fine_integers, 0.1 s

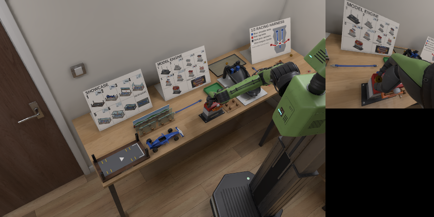R 288 -455 148, 19 -3 -98, -16 -99 0, 13, tips 15 27 124, 15 66 126, 7 44 65, -10 41 58. Base. Camera 747 606 1447, -9 -63 -77, -99 14 0
28836,-45504,14783,31028,-2447,2967,1312,1514,2697,12440,1524,6615,12559,686,4402,6527,-966,4065,5809,0,0,0

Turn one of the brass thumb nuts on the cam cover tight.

28807,-45483,14766,31187,4934,2984,1566,1438,2508,12437,1514,6816,12554,684,4405,6543,-968,4060,5822,3,-1,-3
